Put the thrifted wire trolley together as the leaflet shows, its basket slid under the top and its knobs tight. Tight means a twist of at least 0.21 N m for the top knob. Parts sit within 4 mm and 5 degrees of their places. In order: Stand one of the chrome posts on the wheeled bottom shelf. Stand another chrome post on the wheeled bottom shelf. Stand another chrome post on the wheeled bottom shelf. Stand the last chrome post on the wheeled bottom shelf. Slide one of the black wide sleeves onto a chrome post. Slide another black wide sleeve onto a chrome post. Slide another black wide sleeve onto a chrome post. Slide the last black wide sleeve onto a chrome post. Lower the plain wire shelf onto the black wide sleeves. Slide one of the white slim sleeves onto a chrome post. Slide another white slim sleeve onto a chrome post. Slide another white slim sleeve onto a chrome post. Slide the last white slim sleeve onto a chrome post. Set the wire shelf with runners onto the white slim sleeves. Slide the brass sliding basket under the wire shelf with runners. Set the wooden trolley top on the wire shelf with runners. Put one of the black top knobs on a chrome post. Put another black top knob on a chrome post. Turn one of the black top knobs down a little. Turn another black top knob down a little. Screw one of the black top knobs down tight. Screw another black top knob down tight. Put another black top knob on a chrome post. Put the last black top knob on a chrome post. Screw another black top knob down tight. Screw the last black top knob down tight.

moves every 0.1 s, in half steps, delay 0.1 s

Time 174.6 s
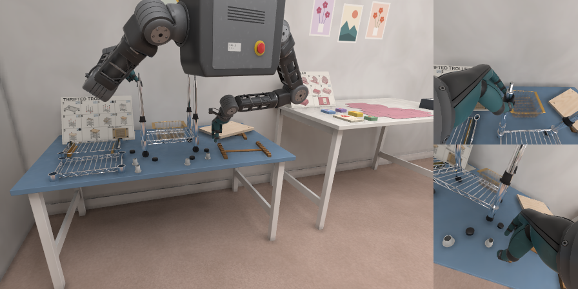C519 R497600551485599497478500598026t515519624i515575626m506544574r490540566e597540558 L391539604553579530550500413012t515473624i515436625m507455562r489457556e394528483

L500582500500498500500
L500592500
L501592501
L501592501
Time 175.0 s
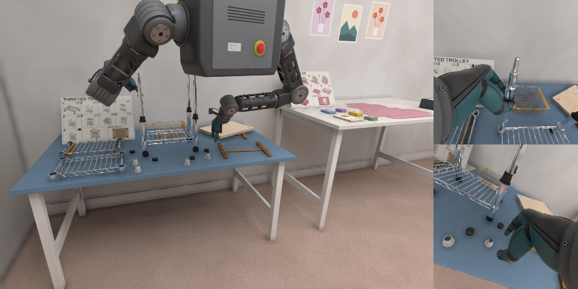C519 R497600551485599497478500598026t515519624i515575626m506544574r490540566e597540558 L391554604553579530550500413012t515473624i515436625m507455562r489457556e397532481

L500590500
L499582499
L499568501
L499546501
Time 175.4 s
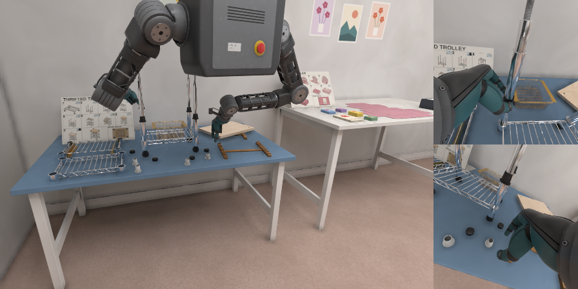C519 R497600551485599497478500598026t515519624i515575626m506544574r490540566e596540558 L391572604553579530550500413012t515473624i515436625m507455562r489457556e401536481

L500526500
hold
L500504500
hold
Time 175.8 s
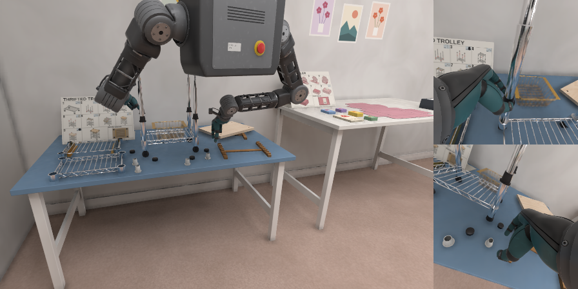C519 R497600551485599497478500598026t515519624i515575626m506544574r490540566e596540558 L391578604553579531550500413012t515473624i515437625m507455562r489457556e403537482

hold
L501504499
L500500500
hold
hold
hold
L500500500
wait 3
R503494517499504499500 L500502500t500491498i501507498
R505486537499510499500 L501504499t500498500i500502500
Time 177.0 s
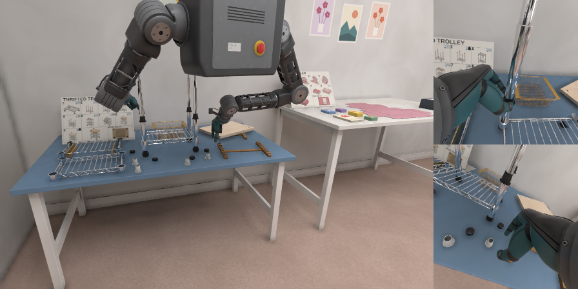C519 R497600551485599497478500598026t515519624i515575626m506544574r490540566e597540558 L391578605553579530550500413012t515473624i515437625m507455562r489457556e403537482

R512474569500520497500 Lt500501500i500499500
R516464594501528496500 L500502500t500504500i500497500
R522458612500540494500 L493498496t500505500i500494500m500500501
R525454618500548494500e492486530 L482490490t500508500i500490500m500501505r500502505
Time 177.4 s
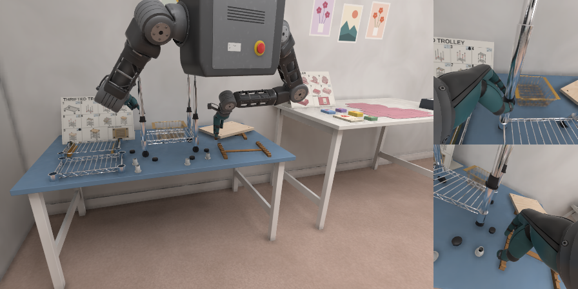C519 R499596563487599498490500599026t515519624i515575626m506544574r490540566e597538561 L391578604553579530550500413015t516475624i515435625m507455562r489457556e403537482

R531452618500550494500e491484531 L462480475t500505500i500493500m500502507r501503506
R535448617500546494500 L447476462499502504500t500502500m500502508r501502508
R542444612500536494500 L434474441496502510500m500500506
R546440608500526494500 L430476423494504514500m500499505r500500504
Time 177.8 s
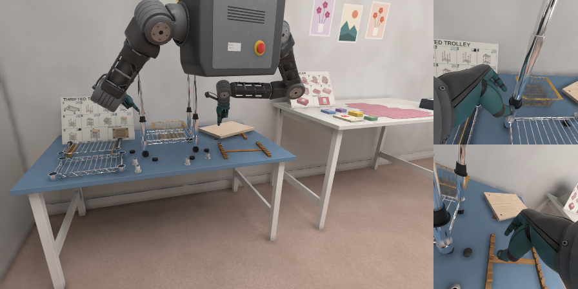C519 R505586587490600501522501598026t515519624i515575626m506544574r490540566e596534567 L384575600552580530550500413025t515481624i515426625m507457569r490460562e400536479

R548440601501518496500 L427478401491506520500
R544446591500514497500 L425482391488508522500
R533458571501510499500e517464523 L423482386487508524500
R522470548501508499500 L420486388490506521500
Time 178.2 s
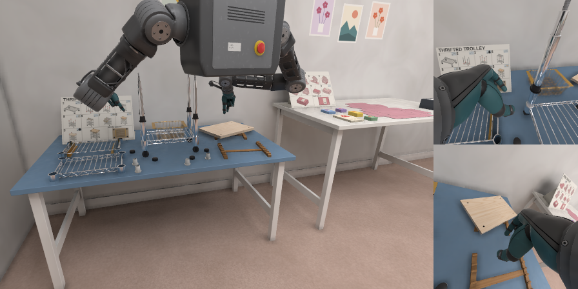C519 R515575608493600502536500593026t515519624i515575626m506544574r490540566e600527572 L369571582542587524547501412025t515481624i515426625m507456574r490460566e392532465

R510484524 L414492394494504511500
L407500398499502501500
R500502500 L403502402500500500500
L405498405496502507500
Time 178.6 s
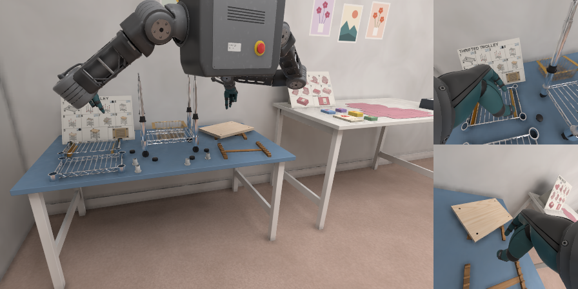C519 R517571614494600503540500592025t515519624i515575626m506544574r490540566e601524574 L352570560535592518544501410025t515481624i515426625m507456574r490460566e387527450

L418492404487508524500
L434484406481512538500e481450440
L453484423482510537500e484452443
L468488447487508527500
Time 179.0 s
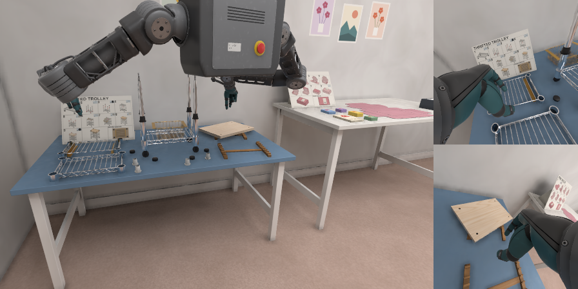C519 R517571614494600503539500592025t515519624i515575626m506544574r490540566e601524574 L334568541523597511540501408025t515481624i515426625m507456574r490460566e384520440

L485496476493504513500
hold
L500500500
hold
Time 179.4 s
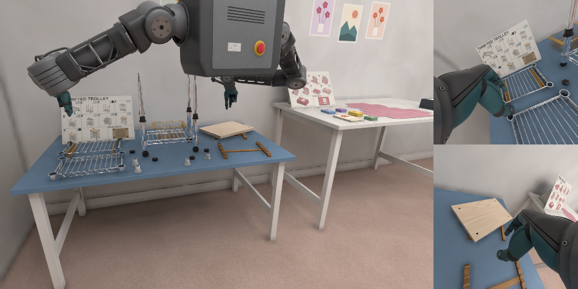C519 R517571614494600503540500592025t515519624i515575626m506544574r490540566e601524574 L330567533511599504536500407025t515481624i515426625m507456574r490460566e383515435

hold
L500500500 B499497500
B497488500
B493475500
B490461500
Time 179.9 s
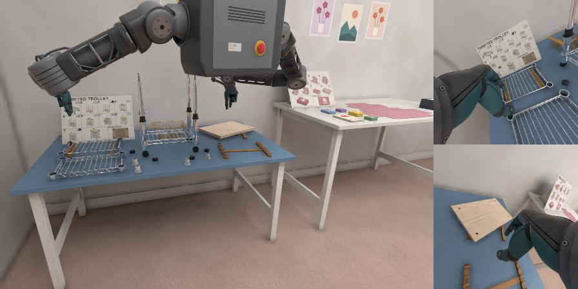C519 R518571614494600503539500592025t515519624i515575626m506544574r490540566e603524575 L330567533511599504537500407025t515481624i515426625m507456574r490460566e385515436

L508504503500500500500 B487449500
L506502503 B484440500
B482436500
B482435500
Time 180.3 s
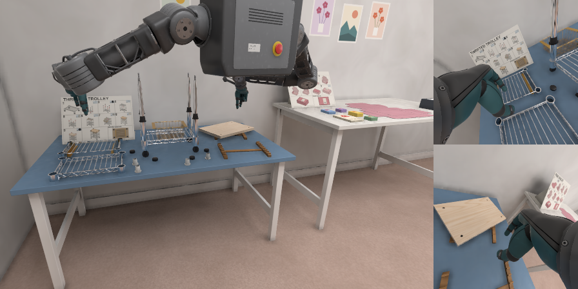C519 R537571621494600503540499592025t515519624i515575626m506544574r490540566e621524581 L349567540511599504536500407025t515481624i515426625m507456574r490460566e403515442

B483437500
B485441500
B487450499
B490461499
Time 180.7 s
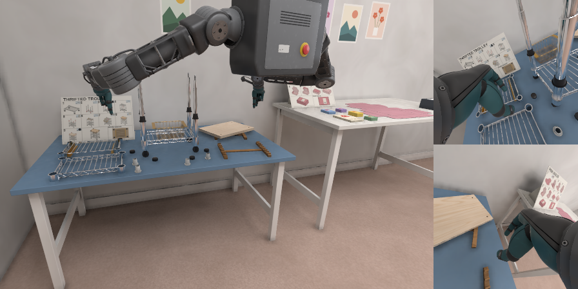C519 R562571629494600503540500592025t515519624i515575626m506544574r490540566e646524589 L375567548511599504537500407025t515481624i515426625m507456574r490460566e428515450

B493474500
hold
hold
hold
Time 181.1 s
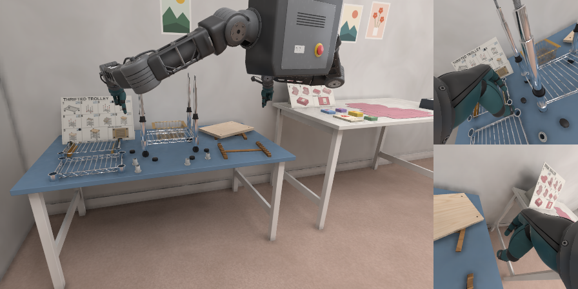C519 R575571633494600503540499592025t515519624i515575626m506544574r490540566e658524593 L387567552511599504537500407025t515481624i515426625m507456574r490460566e440515453

hold
hold
hold
hold
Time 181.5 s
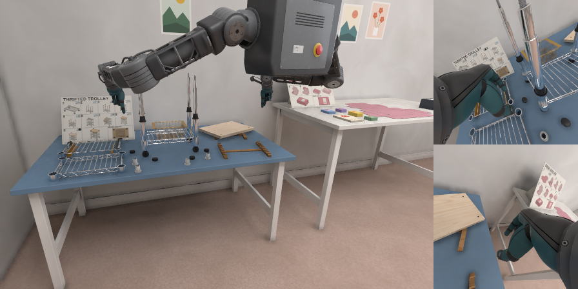C519 R573571633494600503540500592025t515519624i515575626m506544574r490540566e657524592 L386567552511599504536500407025t515481624i515426625m507456574r490460566e439515453

hold
R500502500 L500502500
R500510500e500510500 L500512500e500510500
R500524500e500524500 L500524500e500524500
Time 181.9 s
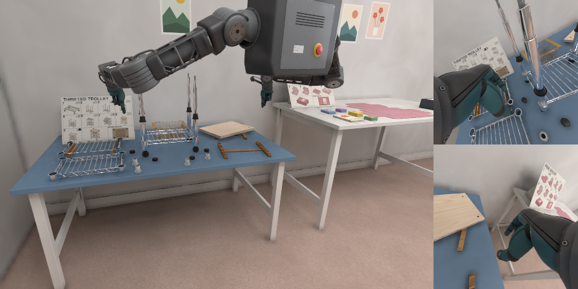C519 R573571633494600503540500592025t515519624i515575626m506544574r490540566e657524592 L386567552511599504536500407025t515481624i515426625m507456574r490460566e439515453

R500538500e500538500 L500538500e500538500
R500548500e501544499 L500546500e500546500
R500554500e500548497 L500556500e501550501
R500552500e500548497 L500552500e501548501
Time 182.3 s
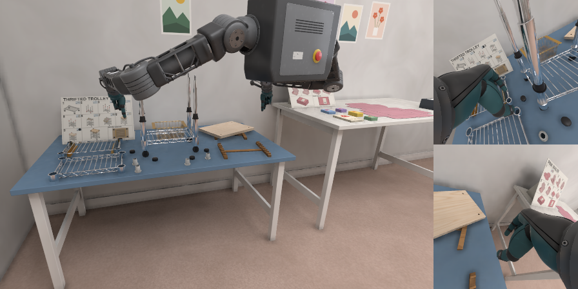C519 R573578633494600503540500592025t515519624i515575626m506544574r490540566e657530592 L386574552511599504536500407025t515481624i515426625m507456574r490460566e439522453

R500546500e500544500 L500546500e500544500
R500542500e500544500 L500542500e500544500
R500544500e500544500 L500544500e500544500
R500546500e500544500 L500546500e500544500
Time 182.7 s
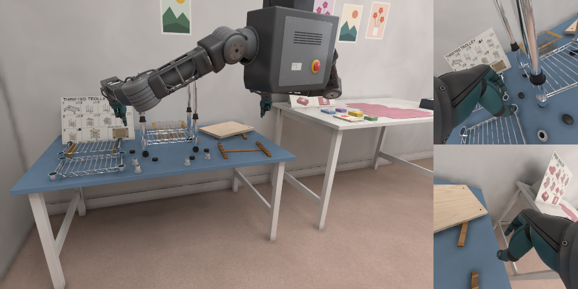C519 R574588633494600503540500592025t515519624i515575626m506544574r490540566e657539592 L386584552511599504536500407025t515481624i515426625m507456574r490460566e439531454

R500546500e500544500 L500546500e500544500
R500544500e500544500 L500544500e500544500
R500542500e500544500 L500542500e500544500
R500540500e500544500 L500540500e500544500
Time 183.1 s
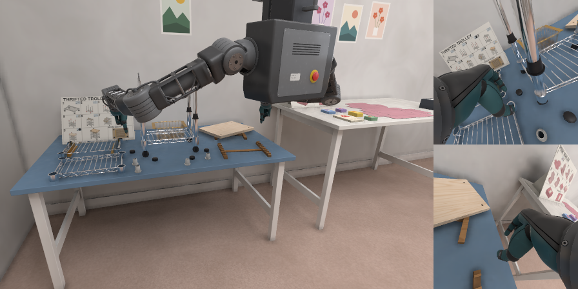C519 R574597633494600503540500592025t515519624i515575626m506544574r490540566e657548592 L386593552511599504536500407025t515481624i515426625m507456574r490460566e439540454

R500542500e500544500 L500542500e500544500
R500544500e500544500 L500544500e500544500
R500544500e500544500 L500544500e500544500
R500536500e500542503 L500536500e499540499
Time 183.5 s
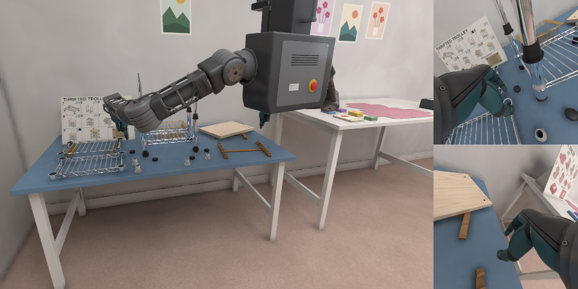C519 R574605633494600503540500592025t515519624i515575626m506544574r490540566e657557592 L386601552511599504536500407025t515481624i515426625m507456574r490460566e439549454

R500524500e500536503 L500524500e497532497
R500512500e500518503 L500510500
hold
R500500500
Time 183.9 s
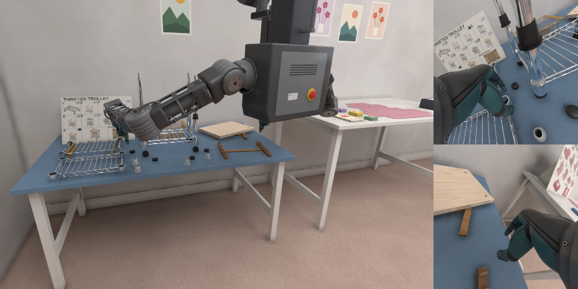C519 R574611632494600503540500592025t515519624i515575626m506544574r490540566e657564592 L386607551511599504536500407025t515481624i515426625m507456574r490460566e439555453

hold
hold
hold
L500502500 E507491
E524469
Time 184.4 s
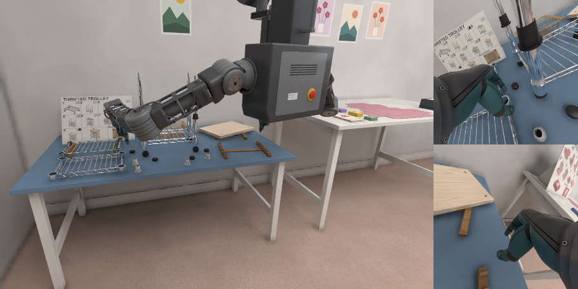C519 R574611632494600503540500592025t515519624i515575626m506544574r490540566e657564592 L386607552511599504536500407025t515481624i515426625m507456574r490460566e439555453

E546440
E561421
E559423
E541447
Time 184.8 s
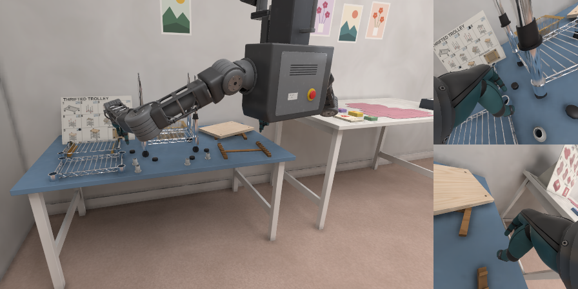C519 R574611632494600503540500592025t515519624i515575626m506544574r490540566e657564592 L386607552511599504536500407025t515481624i515426625m507456574r490460566e439555453

hold
hold
hold
hold
